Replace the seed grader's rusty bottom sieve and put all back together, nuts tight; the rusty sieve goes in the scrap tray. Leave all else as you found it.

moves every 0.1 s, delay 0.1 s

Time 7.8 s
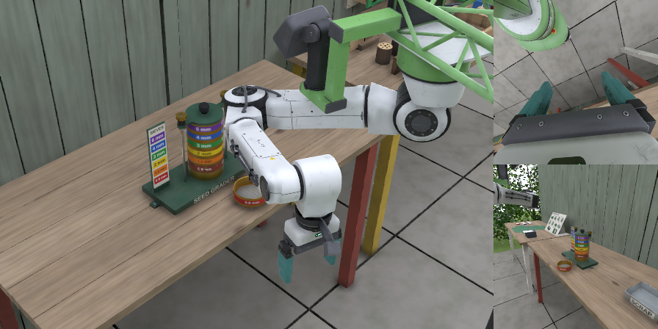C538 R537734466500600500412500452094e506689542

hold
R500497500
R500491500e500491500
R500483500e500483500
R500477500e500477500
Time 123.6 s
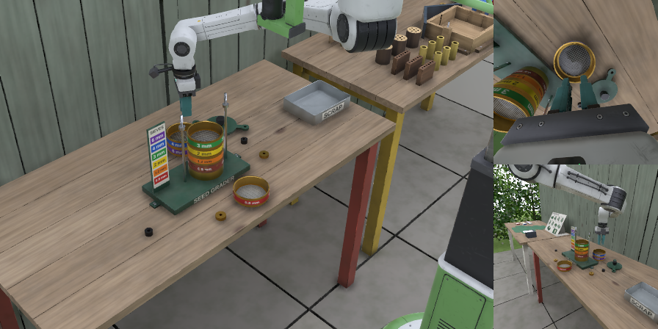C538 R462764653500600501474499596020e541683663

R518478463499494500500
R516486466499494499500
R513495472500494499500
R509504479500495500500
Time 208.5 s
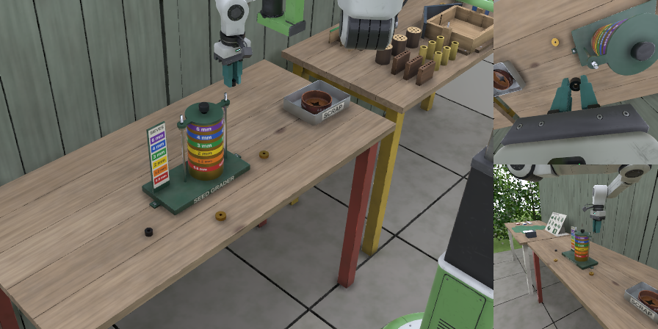C538 R496732645500600501421500438021e571652673

R491497478499496500500
R493505482500496500500
R495507489
R498506495500498500500
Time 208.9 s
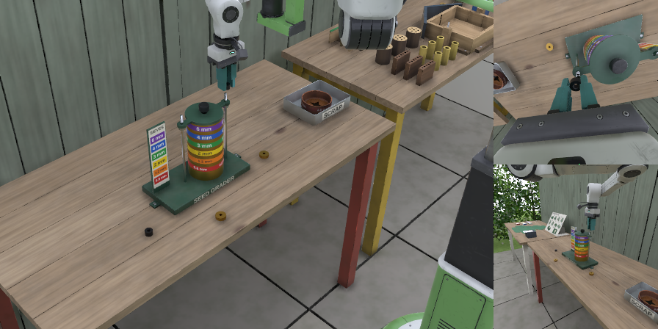C538 R492732636500600500425500434021e563651673

hold
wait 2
R500500500
R500501499
R500502499
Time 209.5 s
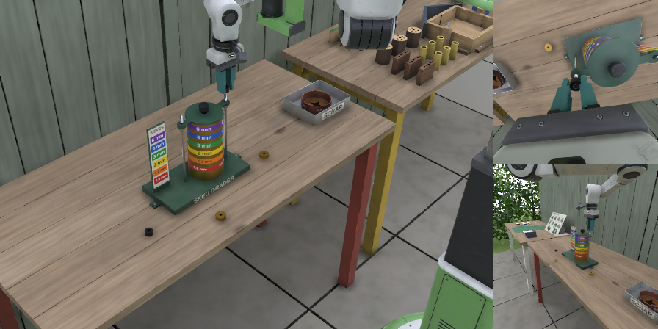C538 R492733635500600500426500433021e562652673

R500503500
R500504500
R500504500
R500504500
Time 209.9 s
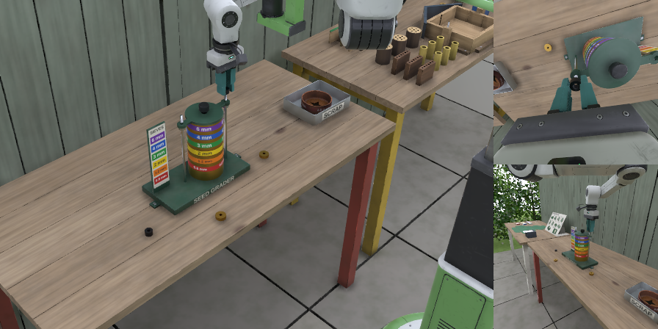C538 R492734635500600500426500433021e562653673

R500504500
R500505500
R500505500
R500505500
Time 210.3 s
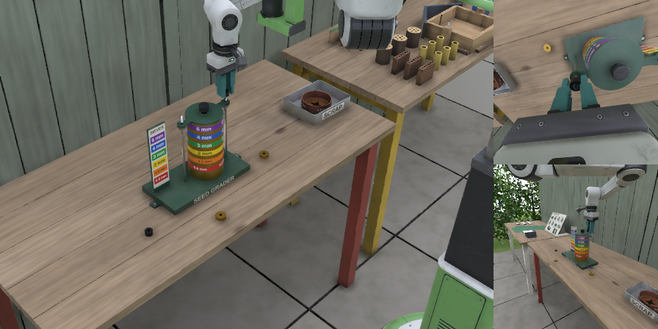C538 R492736635500600500426500433021e562654673

R500505500
R500504500
R500504500
R501504500
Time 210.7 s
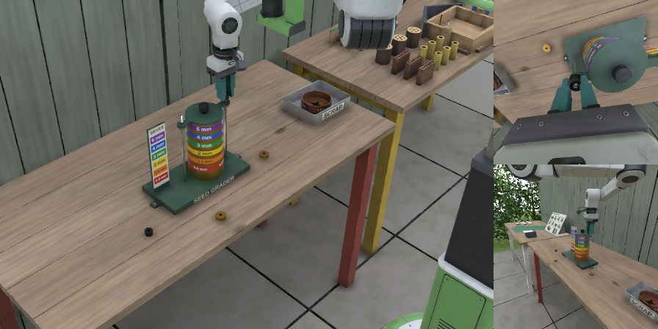C538 R492739635500600500426500433021e561656672

R501504500
R500504500
R500505500
R500504500
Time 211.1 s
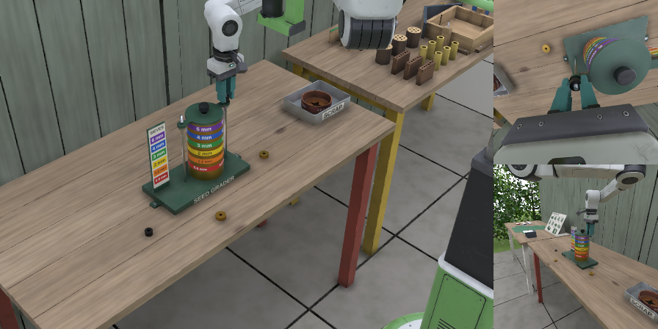C538 R492741635500600500426500433021e561657672

hold
hold
R500501500500500500517
hold
hold
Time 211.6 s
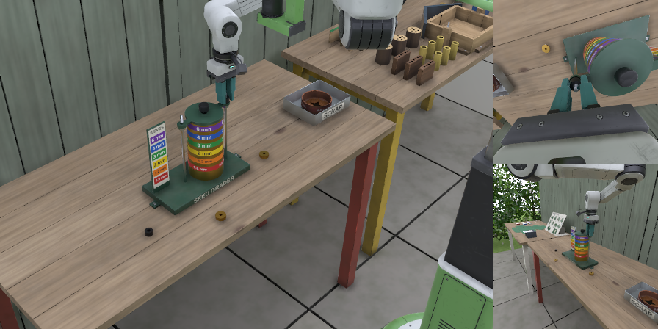C538 R492741635500600500426500433021e561657672

hold
hold
hold
R500494500500499500500
